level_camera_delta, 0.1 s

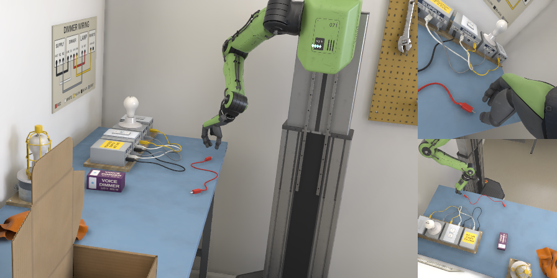R 71 643 1998, 11 99 13, -77 0 64, 22, tips 15 28 124, 24 66 126, 6 65 126, -10 40 66. Base. Camera 701, 3 30 95, 100 -9 0

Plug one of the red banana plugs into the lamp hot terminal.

R495506493500499500501t500500500i500500500m500500500r500500500 B500500500
